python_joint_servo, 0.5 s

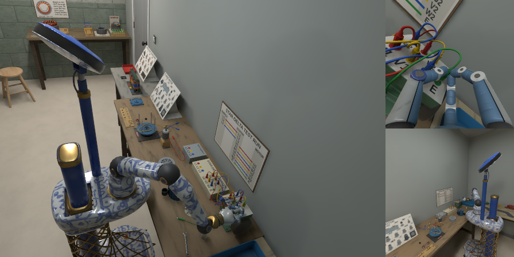R joints 56 58 7 90 108 63 -73, 622 -357 186, 98 16 -15, 18 -96 21, 4, tips 0 -13 145, 6 7 143, -5 6 143. Torso joints 584. Base. Camera -59 -966 1302, 37 71 -59, 92 -39 11
arm.servo_j([0.979, 1.005, 0.118, 1.573, 1.881, 1.106, -1.274])
arm.gripper.move(0.004)
arm.move_thumb(0.000, -0.013, 0.145)
arm.move_index(0.006, 0.007, 0.143)
arm.move_middle(-0.005, 0.006, 0.143)
torso.move(0.584)
base.move(0.000, 0.000, 0.000)

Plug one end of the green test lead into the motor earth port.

arm.servo_j([0.945, 0.964, 0.073, 1.581, 1.816, 1.011, -1.191])
arm.gripper.move(0.021)
arm.move_thumb(0.000, 0.012, 0.129)
arm.move_index(-0.019, -0.011, 0.120)
arm.move_middle(0.018, -0.011, 0.121)
